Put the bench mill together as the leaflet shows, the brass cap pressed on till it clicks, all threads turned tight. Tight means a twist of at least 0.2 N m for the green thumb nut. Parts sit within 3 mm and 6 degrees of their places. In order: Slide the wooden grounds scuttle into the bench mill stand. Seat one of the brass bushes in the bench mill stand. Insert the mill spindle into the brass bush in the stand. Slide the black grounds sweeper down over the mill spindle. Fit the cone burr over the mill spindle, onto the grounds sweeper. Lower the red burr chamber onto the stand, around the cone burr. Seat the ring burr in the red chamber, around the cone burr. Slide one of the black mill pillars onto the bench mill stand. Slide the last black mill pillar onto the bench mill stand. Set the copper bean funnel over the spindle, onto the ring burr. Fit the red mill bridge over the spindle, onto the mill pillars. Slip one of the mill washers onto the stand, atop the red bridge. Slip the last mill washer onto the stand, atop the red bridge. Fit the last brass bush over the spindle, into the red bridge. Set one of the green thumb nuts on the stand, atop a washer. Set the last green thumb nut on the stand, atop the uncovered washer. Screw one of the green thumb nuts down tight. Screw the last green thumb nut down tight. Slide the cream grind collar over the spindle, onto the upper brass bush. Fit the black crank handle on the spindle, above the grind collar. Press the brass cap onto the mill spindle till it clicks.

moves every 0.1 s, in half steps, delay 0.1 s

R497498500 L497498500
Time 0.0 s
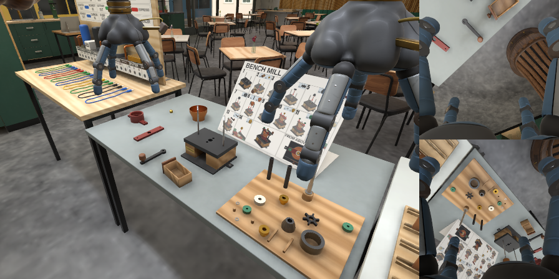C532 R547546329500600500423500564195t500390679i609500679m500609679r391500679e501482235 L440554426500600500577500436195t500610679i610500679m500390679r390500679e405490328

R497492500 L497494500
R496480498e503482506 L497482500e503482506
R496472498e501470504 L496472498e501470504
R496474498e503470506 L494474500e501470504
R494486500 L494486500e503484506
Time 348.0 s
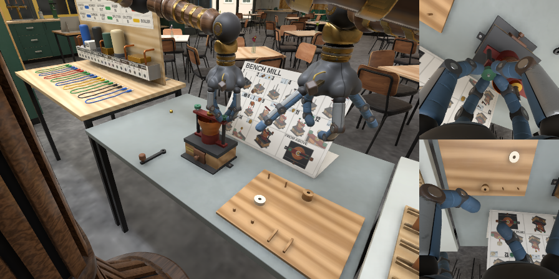C532 R567574381500600500494500600046t500467663i646500658m500533663r354500658e571506277 L512590437500600500420500440018t500518678i519494678m493480678r481506674e433499503

Lt499484491i477516486m518523486r512485493
L497498500500508500500
L499498499500538500500t499483490i476509485m518523485r511498493
L499498499500572500500t499483490i476501485m519523485r510501494e510478499
L497498500500586500500t499483490i477501486m512523486r512501493
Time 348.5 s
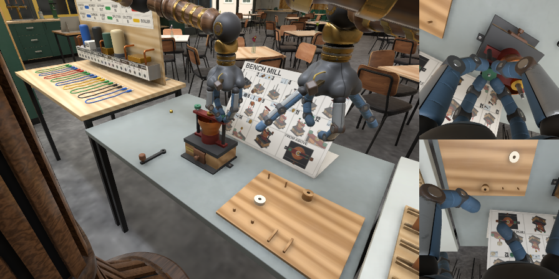C532 R567574381500600500495500600046t500467663i646500658m500533663r354500658e571505277 L512589437500600500407500463019t500519678i516510676m502480678r479497675e434497503

L497498500500582500500t499483490i483493490m507524485r514500493e510476499
L498498504501552499500t499485491i486494492m492516491r519499490
L503498506t499486491i484492489m486503499r522499488
Lt499487492m485511494r521498488
hold
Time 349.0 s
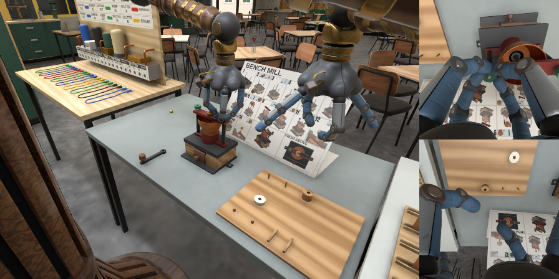C532 R567574381500600500495500600046t500467663i646500658m500533663r354500658e571506277 L511589436500600500400500502005t500516677i513506675m514491672r476500676e435493503

Lt499491494i488496492m495510494r516498492
Lt500497498i496498498m497503499r506499498
Lt500501500i501500500m500499500r500499500
Li501499500m499498501r499500500
Lt500501500i501499500m499497501r498499500
Lt500500499i501498500m499497501r498500500
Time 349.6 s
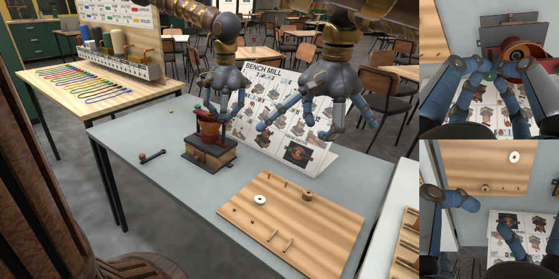C532 R567574381500600500495500600046t500467663i646500658m500533663r354500658e571506277 L511589437500600500400500502011t500520678i516508676m515490672r474500676e435493503

Li500498499m499497500
Lt500499498r500500499
Lt500498498m498498500r502500499
L499498501500492500500r503500500
L499496501500480500500i498498499r504500501
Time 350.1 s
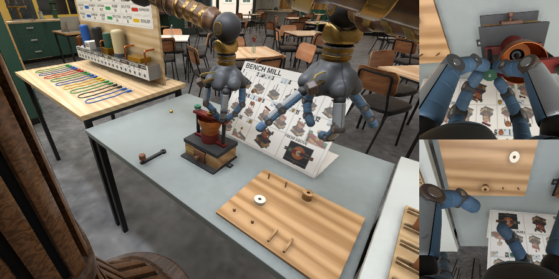C532 R567574381500600500495500600046t500467663i646500658m500533663r354500658e571506277 L512589437500600500400500500015t500521677i518507676m514487672r475500676e435494503

L499496501500462500500t500497499r505500500e497510500
L499498501500442500500
L499500501501424499500m499500501r505500499e494522500
L499500501501410499500e494522500
L499498501500406500500t500498499i498498499r505500499
